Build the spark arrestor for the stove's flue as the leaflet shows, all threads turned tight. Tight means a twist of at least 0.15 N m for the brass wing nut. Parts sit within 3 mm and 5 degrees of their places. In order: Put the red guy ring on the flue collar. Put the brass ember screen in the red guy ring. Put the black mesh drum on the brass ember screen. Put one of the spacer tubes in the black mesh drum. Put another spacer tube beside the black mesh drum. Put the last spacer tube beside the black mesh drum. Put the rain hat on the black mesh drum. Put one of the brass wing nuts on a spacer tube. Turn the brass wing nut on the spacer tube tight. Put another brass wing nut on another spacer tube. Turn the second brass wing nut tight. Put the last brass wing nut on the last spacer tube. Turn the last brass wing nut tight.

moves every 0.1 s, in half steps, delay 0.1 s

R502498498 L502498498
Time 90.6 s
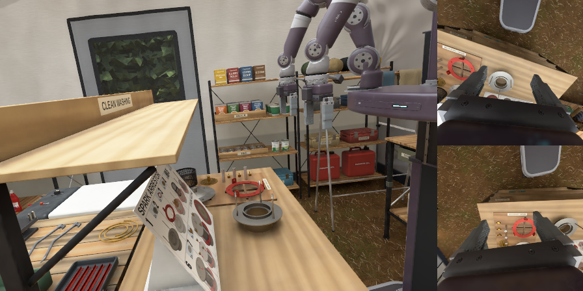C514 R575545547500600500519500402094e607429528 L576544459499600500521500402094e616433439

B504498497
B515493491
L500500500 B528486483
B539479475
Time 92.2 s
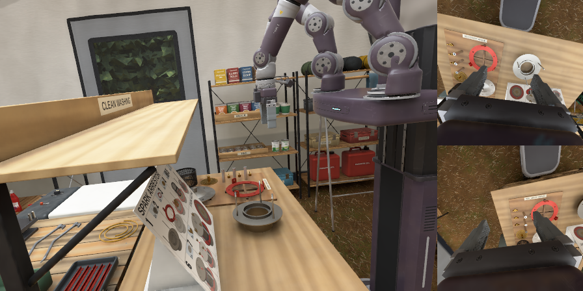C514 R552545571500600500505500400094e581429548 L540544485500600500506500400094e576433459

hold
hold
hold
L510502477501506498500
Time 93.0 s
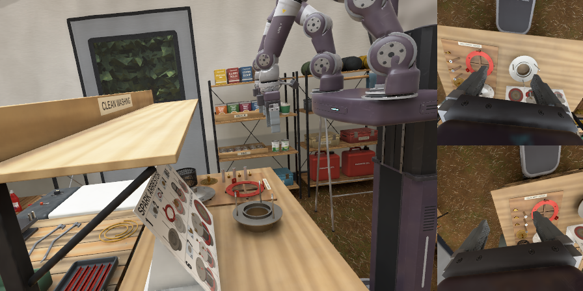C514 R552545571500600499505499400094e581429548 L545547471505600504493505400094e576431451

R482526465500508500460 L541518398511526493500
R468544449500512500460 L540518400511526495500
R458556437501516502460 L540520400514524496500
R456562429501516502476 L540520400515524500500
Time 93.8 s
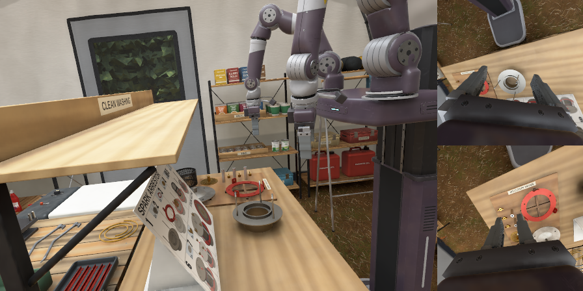C514 R535569545501600501483501401030e556445539 L561556427509597524457525413094e577434419

R455564425499518502500 L536518401515524517500
R455564425499516502500 L534520402514522521500
R454566428499516502500 L532520402511522524500
R454566428499518502500 L533520400507522527500
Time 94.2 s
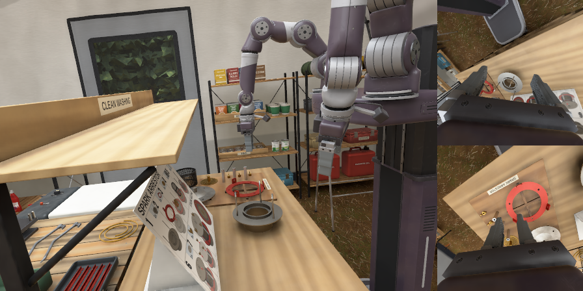C514 R525583530501600501470501405030e545459528 L568560406498594534439526425094e584440401

R454564428499518502500 L533520398506520529500
R453564426499518502500 L531520399504520530500
R453564426499518502500 L531520399501520529500
R457560431499516502500 L530518403499518527500
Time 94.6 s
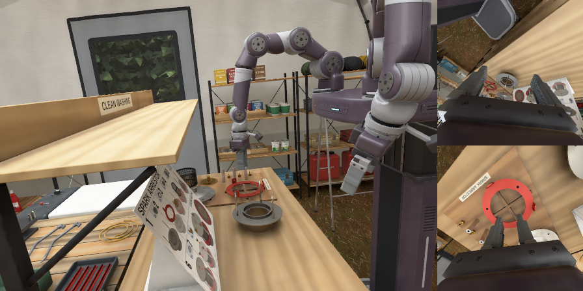C514 R514597514501600501458501409030e538475516 L574565383484590540424514437094e595448384

R461556438499514502500 L528516412497516526500
R471542454499512502500 L524512434495512520500
R482526470499508502500 L517508456495508514500
R490512486 L509502479
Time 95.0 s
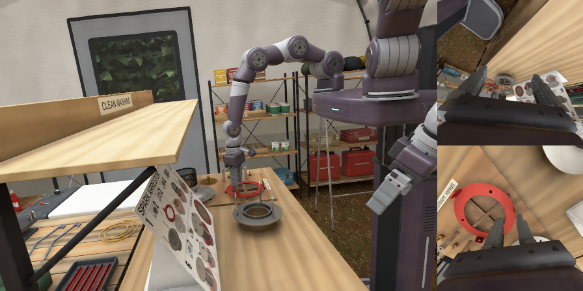C514 R508607504501600501450501413030e536485510 L579567369474588540417502444094e601454377

L503498495
hold
L501498502500502500500
hold
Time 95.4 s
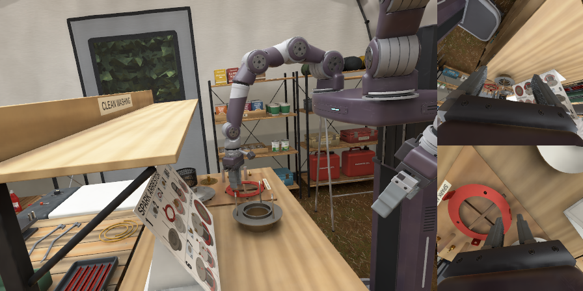C514 R507608503500600501450501414030e536487508 L579567367473588540417500444094e602456375

L502500501500500500500
hold
hold
R501498504 L503496503
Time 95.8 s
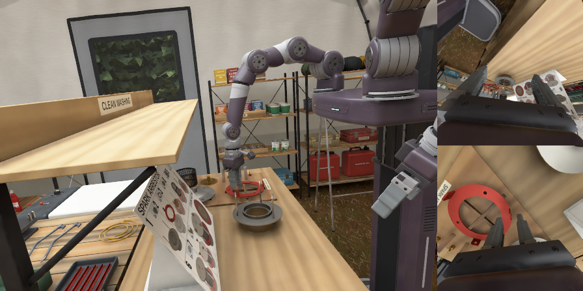C514 R507608503500600501450500414030e536487508 L579568367474588540417500445094e602456375

R502498506 L503496505
hold
hold
hold
R501512498
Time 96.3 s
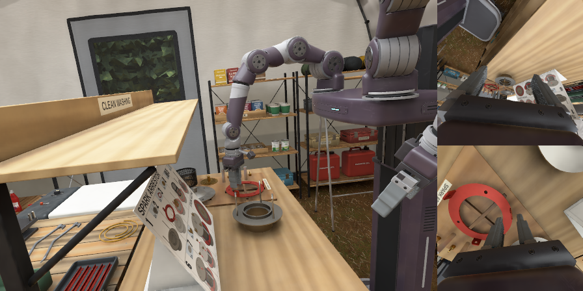C514 R507608503500600501450500414030e536487509 L580568368474588540417500445094e602456375

R501528496498498499500
R501536498
R499534502
R501530502
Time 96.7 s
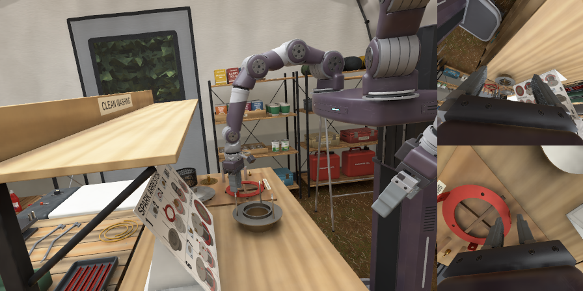C514 R507614502501600500450500413030e535494509 L579568368474588540417500445094e602456375

R502524501
R502512501
hold
hold
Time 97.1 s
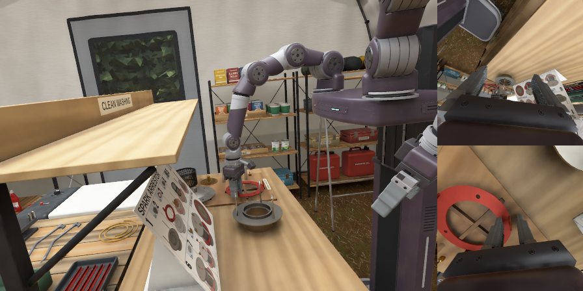C514 R507618502501600500450500413030e535497509 L579568368474588540417500445094e602456375

R501498502501500502470
hold
hold
hold
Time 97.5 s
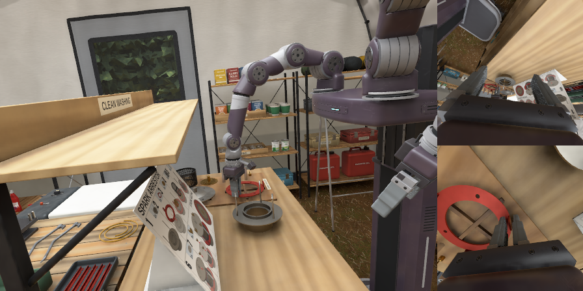C514 R507618502500600500451500413002e535497508 L579568368474588540417500445094e602456375

hold
hold
R501478498
R502454491
